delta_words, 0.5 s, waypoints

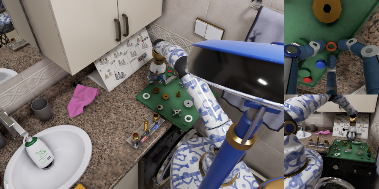R 98 1046 968, 0 100 0, -76 0 65, 26, tips 0 -21 146, 18 10 147, -18 10 147. Base. Camera 1071, 1 77 64, 100 -1 0

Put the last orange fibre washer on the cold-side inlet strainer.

R down 7 tipaway 0 close 5t500503500i497498500m503498500
